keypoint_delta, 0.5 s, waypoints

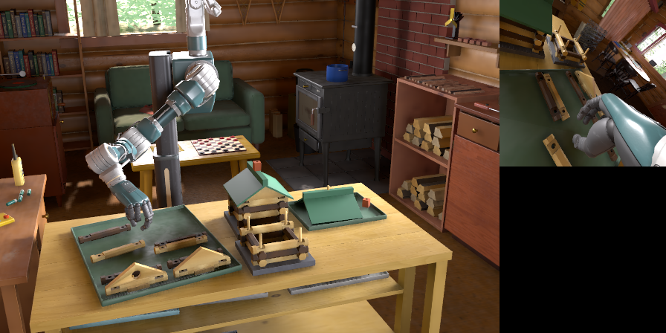R -342 707 1479, 1 100 0, 86 -1 -51, 26, tips 14 26 124, 24 67 125, 6 67 125, -10 40 66, -22 39 59. Base. Camera 810, -1 34 94, 100 2 0

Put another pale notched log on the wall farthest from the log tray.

R448516496505500515491501485t499500500i500500500m500499500r500500499l500500499 B500500500
